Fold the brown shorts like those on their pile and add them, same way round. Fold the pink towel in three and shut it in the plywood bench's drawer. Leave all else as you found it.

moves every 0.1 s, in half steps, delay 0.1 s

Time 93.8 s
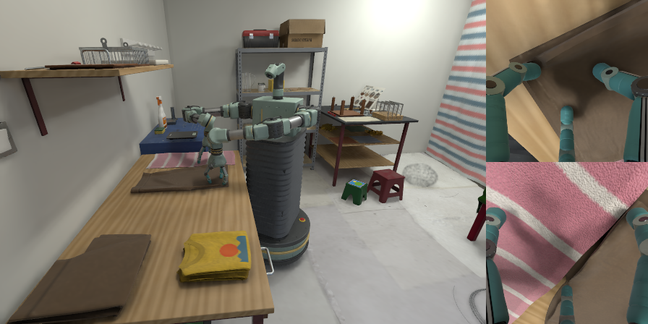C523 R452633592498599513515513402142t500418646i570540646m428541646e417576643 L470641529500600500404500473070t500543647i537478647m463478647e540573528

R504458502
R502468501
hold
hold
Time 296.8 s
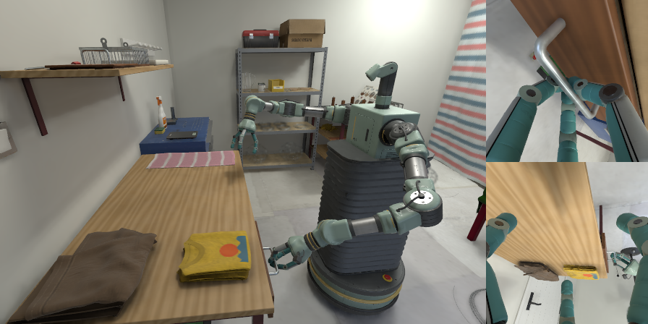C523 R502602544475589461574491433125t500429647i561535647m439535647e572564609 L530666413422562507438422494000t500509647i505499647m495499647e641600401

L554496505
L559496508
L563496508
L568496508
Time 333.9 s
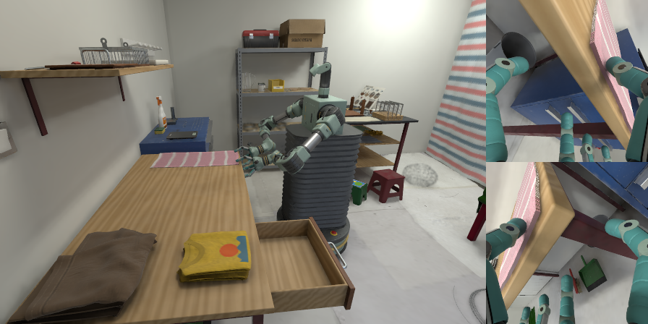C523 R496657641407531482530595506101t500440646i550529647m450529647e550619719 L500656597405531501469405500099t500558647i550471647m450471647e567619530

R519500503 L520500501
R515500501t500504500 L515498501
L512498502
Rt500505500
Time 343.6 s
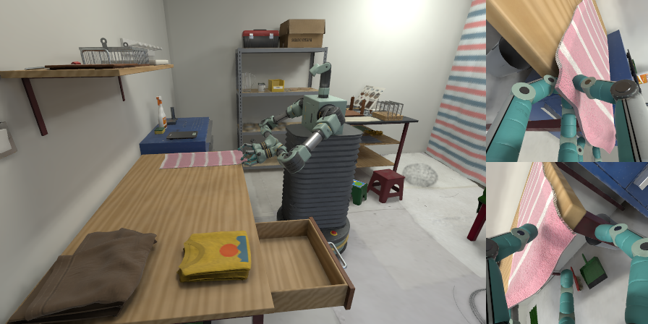C523 R500651642407531482531595506073t500455646i538522646m461522646e551618721 L503644597405531501469405501001t500516644i505499642m496500640e567616527

R496494498t500506499i492495499m508495499
R498494499t500501500i501500500m500500501
R498492499t500503501i498499500m502499500
Rt500504500i495497499m505498499
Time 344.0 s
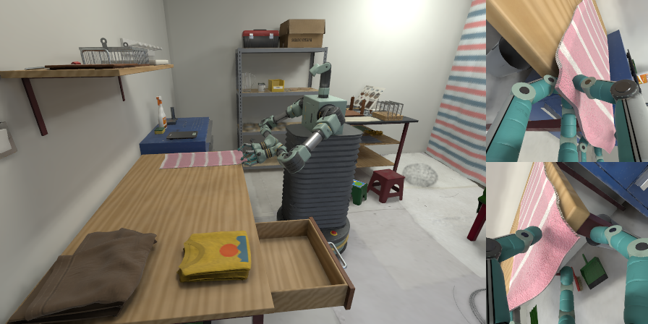C523 R500650642407531482531595506065t500459646i535520646m465520647e551618721 L503644597405531501469405501001t500516644i505499642m496500640e567616527

R500492500t500502500i497499500m503499500
R500492500t500504499i495497499m505497499
R500492500t500511498i487493497m513492497
R500492500t500504501i499499501m501499501
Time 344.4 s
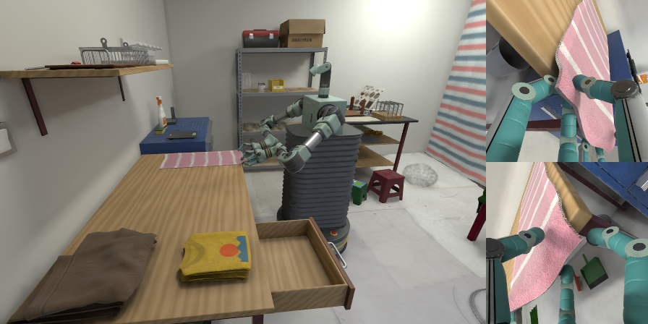C523 R499649642407531481531595506050t500465645i528516645m472516645e551617721 L503644597405531501469405501001t500516644i505499642m496500640e567616527

R500492500t500505500i493496499m507496499
R500492500t500500501i503501502m497502502
R502492501t500504499i494497499m506497499
R502492501t500501501i501500501m499500501
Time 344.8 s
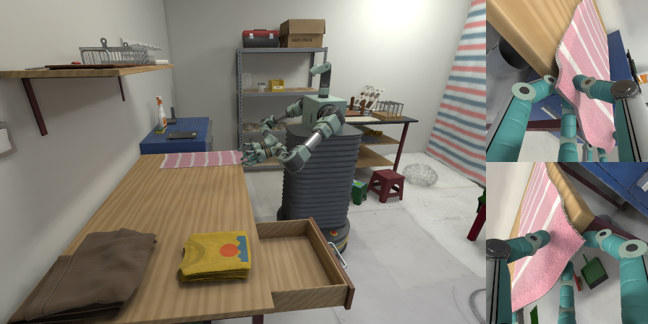C523 R499649642407531481531595506042t500469646i525514646m475514646e550617721 L503644597405531501469405501001t500516644i505499642m496500640e567616527

R503490499t500504499i495497498m506497498
Rt500512496i486492494m515491494
R501490498t500504501i498499501m502499501
R501488498i500498502
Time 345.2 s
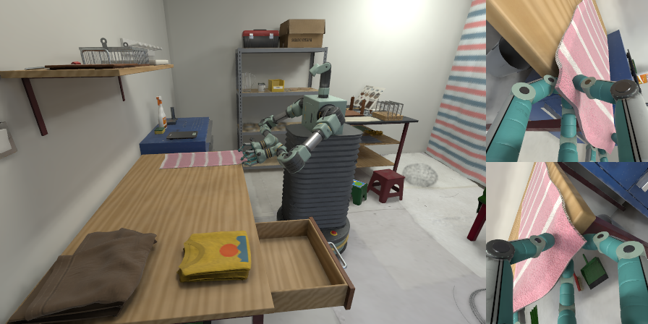C523 R499648642407531481531595506023t500478644i516510643m485509643e550617721 L503644597405531501469405501001t500516644i505499642m496500640e567616527

R500490500t500500501i499499501m501499501
R499490502t500514494i485490493m518490491
R499490502t500517492i481488489m522487488
R500492500t500518491i479487486m522487485
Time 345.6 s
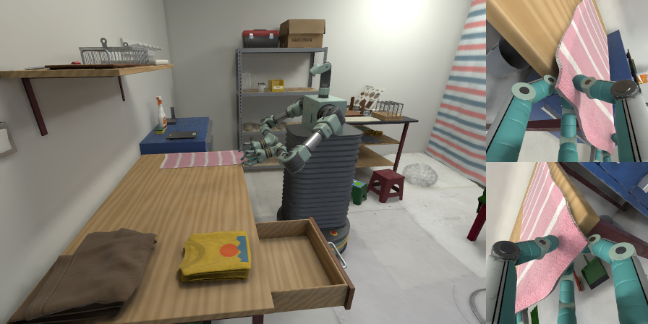C523 R499647642407531482531595506002t500487642i506504640m495503640e550616721 L503644597405531501469405501001t500516644i505499642m496500640e567616527

R503492499t500515492i483490488m517490487
R503490499t500513494i486492491m515492490
R503490499t500507498i493496497m509495496
R500490500t500503500i498499500m504498499
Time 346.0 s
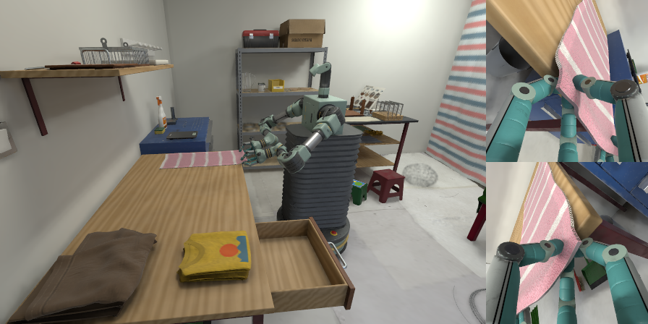C523 R499646642407531481531595506001t500487643i506504640m495503641e550616721 L503644597405531501469405501001t500516644i505499642m496500640e567616527

R500490500t500504499i497498499m505497499
R500490500t500505498i496497498
R500490500t500506498i495497498m506496497
R500490500
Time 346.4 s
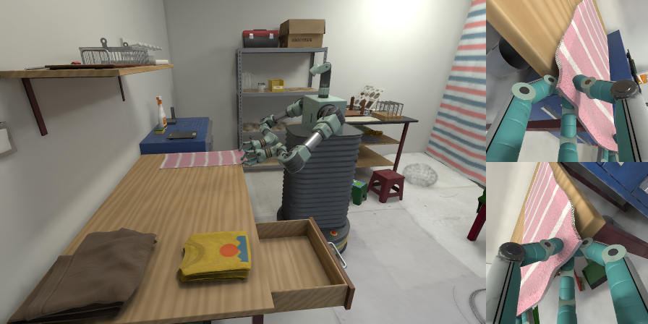C523 R499644642407531481531595506002t500487644i506504642m495503642e550616722 L503644597405531501469405501001t500516644i505499642m496500640e567616527

R498492499t500507497i494497497m507496496
Rt500507497i494496497
hold
hold
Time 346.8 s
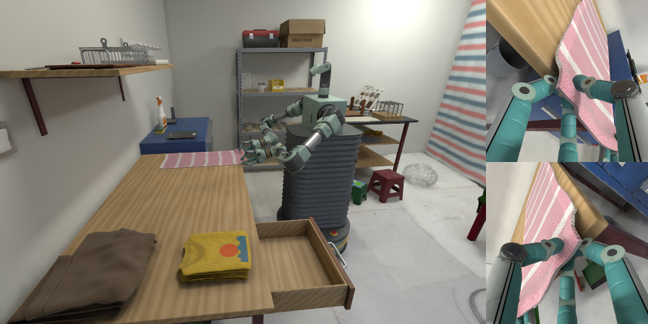C523 R498644641407531481531595506001t500487645i506504643m495504643e549615722 L503644597405531501469405501001t500516644i505499642m496500640e567616527

R502496501t500508497m508495496
Ri493496496
Rt500508496i493495496m509494495
Rt500509495i491494495m510494494
Rt500510495i490494494m511493493
Rt500511495
Rt500511494i489493493m512492492
Rt500512494m513492492
Ri488492492m513492491
Rt500513493i487492491m514491490
Rt500514492i485491490m516490489
Rt500515492i485491489m516490488
Ri484491489m517490488
Rt500516491i484490488m518490487
Ri483490488m518489487
R501494498t500517490i482489487m519489486 L502494501
R501480498501498498500i482489486m519488485 L500480500501500498500
R502462496502498496500t500518489i481489485m520488484 L498464499
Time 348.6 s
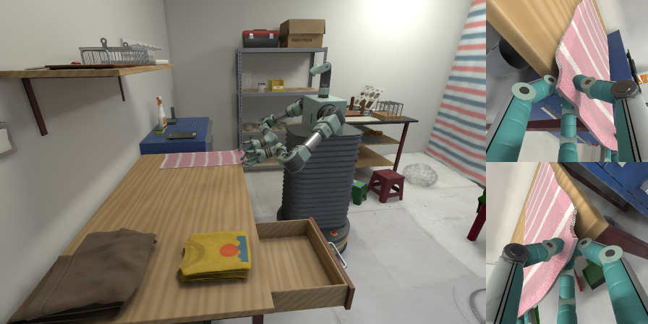C523 R498643641407532481531595506000t500488645i505503643m495503643e549615722 L503644597405531501469405501001t500516644i505499642m496500640e567616527

R502446496502498496500e481468501 L499450497500502496500e484466492
R502438496501498494500t500516491i484490488m517490487 L499444497499502493500
R500434496501498494500t500510495i491495494m510494493 L497438496499502493500
R500432496501498494500t500509496i492495495m509494494 L497434496499502493500
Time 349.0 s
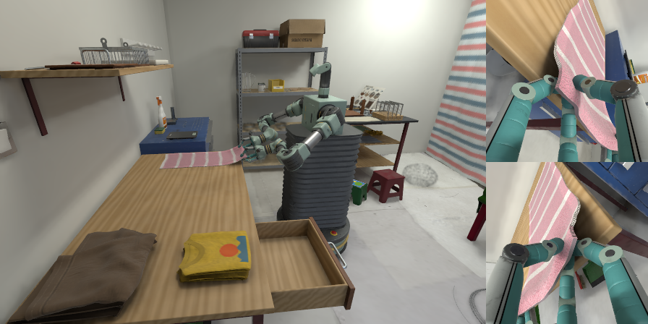C523 R498635641408534481534594507001t500488645i505503643m495503644e547610722 L502636597406534502466406501001t500516644i505499642m496500640e565611526

R500430496501498494500 L496432498501502494500
R499426497501498494500 L499430497501502494500
R500422496501500494500m510494494 L499426497499502493500
R498420495501500494500 L497422496499500493500
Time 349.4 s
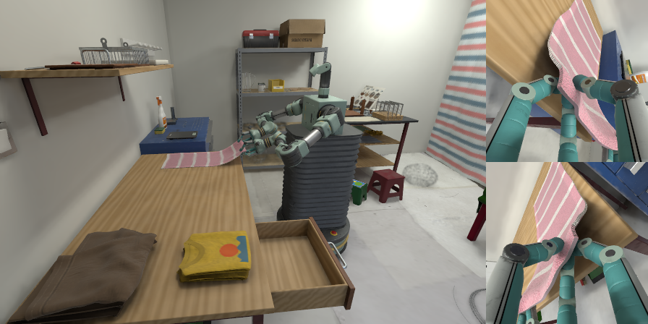C523 R498624640410538480537593508001t500488646i506504643m495504644e544605722 L502626596407538503462407501001t500516644i505499642m496500640e562605525

R498416495501500494500t500510495 L496416495499500493500
R497414494502498492500 L496414495499500493500
R497408494 L496408495499502493500
R497404494504498493500 L496406495499502493500e481424492
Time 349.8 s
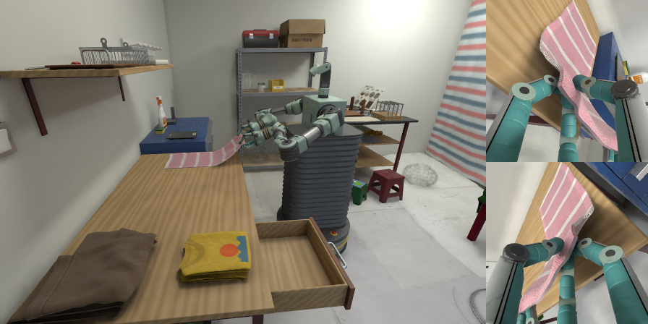C523 R497612639411541480540591509001t500488646i506504644m495504644e540597720 L501613595409541503459409502001t500516644i505499642m496500640e559596524

R497402494502500492500 L497402494499500493500
R497398494502500492500 L497398494499500493500
R495396493502500492500 L497394494500500491500
R495392493502498492500i491494494 L497392494500502491500
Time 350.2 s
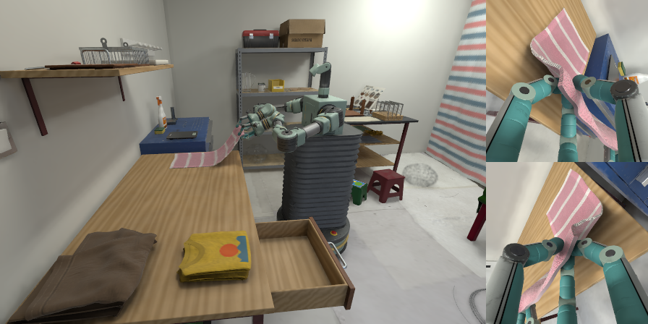C523 R496597638413545480544589510001t500488646i506504644m495504644e536584718 L500599594411545504455411502001t500516644i505499642m496500640e556583524

R497390494502498492500 L497388494500502491500
R497388494502498492500 L498388495500502491500
R498388495502500492500 L497386496499500493500
R497386496502500492500 L499386497499500493500
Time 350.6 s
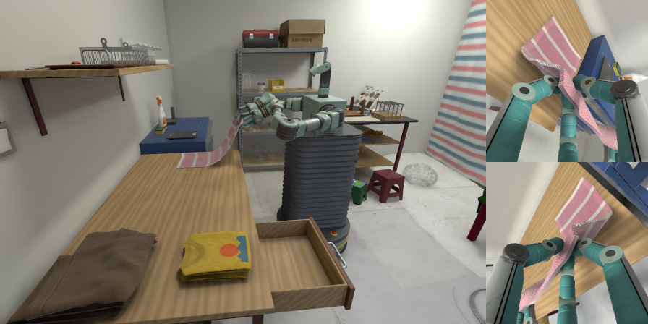C523 R495580637415549480548587511001t500488646i506504644m495504644e535569716 L499582593413549504451413503001t500516644i505499642m496500640e556568523

R499386497502500492500 L499386497499500493500
R500386496 L499386497501500494500
R500388496501500494500 L499388497501500494500
R500390496501500494500 L499390497501500494500
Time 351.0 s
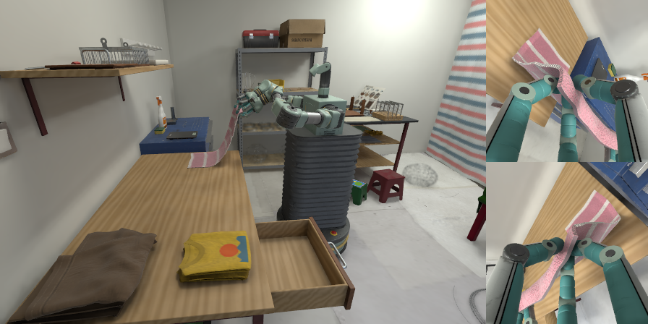C523 R494564637417553481551585512001t500488646i506504644m495504644e536554714 L498565593415553504447415503001t500516644i505499642m496500640e557554524

R499392497501500494500 L501392498
R499394497 L501394498498500495500
R501396498500500496500e512442477 L501396498498500495500e506442523
R501400498500500496500 L501398498498500495500
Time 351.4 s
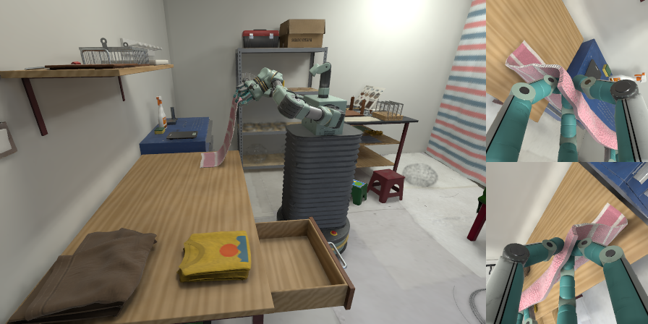C523 R493547636419555481554583512001t500488646i506504644m495504644e538542711 L497549592417555504445417503001t500516644i505499642m496500640e559543527

R503404499500500496500 L502404501500500496500
R503408499502498496500 L502408501
R504410500 L504412500
R504414500 L504414500
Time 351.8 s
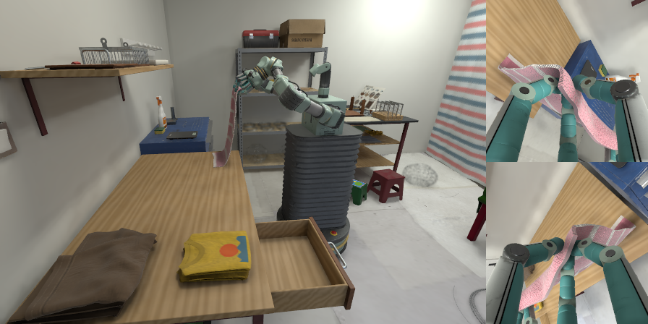C523 R493533636420557481556582513001t500488646i506504644m495504644e541533708 L497535592418557504443418503001t500516644i505499642m496500640e561534531

R504418500500500500500 L506418501
R504422500 L506422501500500500500
R506426501 L506426501
R506428501 L506428501
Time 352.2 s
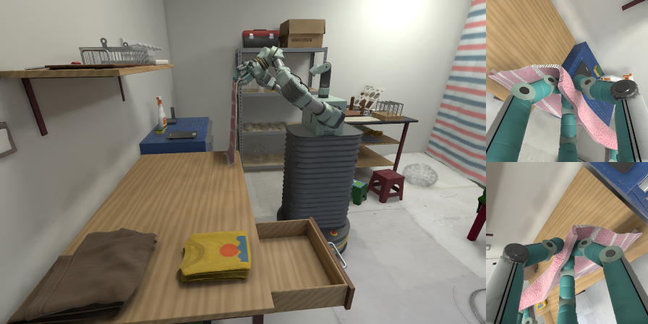C523 R494521636421558481556582513001t500488646i506504644m495504644e544526705 L498523592418557504443418503001t500516644i505499642m496500640e563527534

R506432501 L506432501
R506434501 L506434501
R505436503 L508436502
R508440502e510476472 L506440501
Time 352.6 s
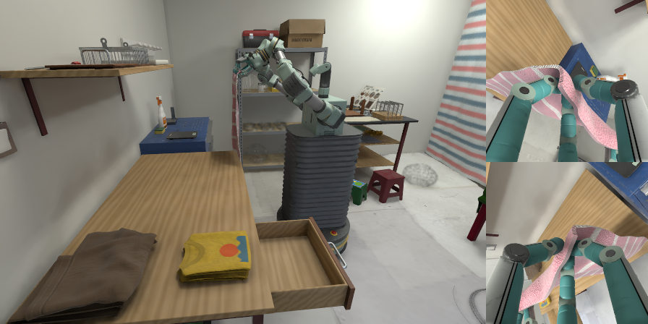C523 R494511636421558481556582513001t500488646i506504644m495504644e547520702 L498513592418558504443418503001t500516644i505499642m496500640e565521538

R506456501 L506454501
R506472501
hold
hold
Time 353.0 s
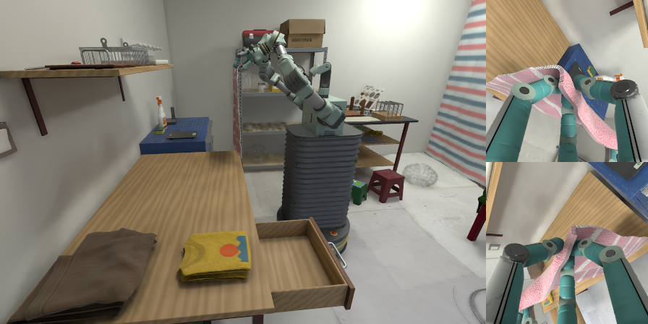C523 R495506636421558481556582513001t500488646i506504644m495504644e548518699 L499508592418557504443418503001t500516644i505499642m496500640e566518540

L504496502
hold
hold
hold
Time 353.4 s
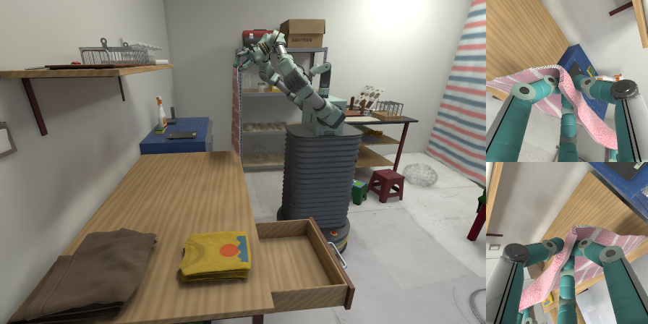C523 R495506636421558481556582513001t500488646i506504644m495504644e548518699 L499507592418557504443418503001t500516644i505499642m496500640e566518540

hold
R504498502
hold
hold
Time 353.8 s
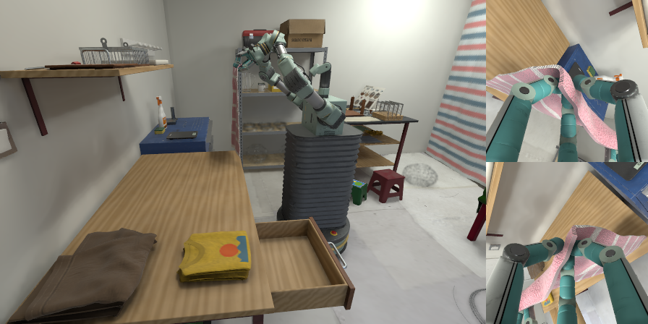C523 R495506636420558481556582513001t500488646i506504644m495504644e548518699 L499507592418557504443418503001t500516644i505499642m496500640e566518540

hold
R504496502
hold
hold
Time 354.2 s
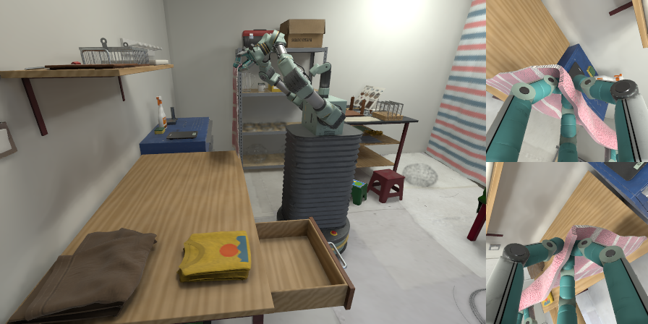C523 R495506636420558481556582513001t500488646i506504644m495504644e548518699 L499507592418557504443418503001t500516644i505499642m496500640e566518540

hold
hold
hold
hold
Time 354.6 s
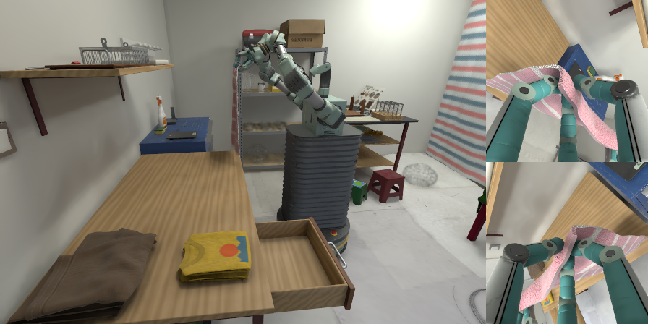C523 R495506636420558481556582513001t500488646i506504644m495504644e548518700 L499507592418557504443418503001t500516644i505499642m496500640e566518540

hold
hold
hold
hold
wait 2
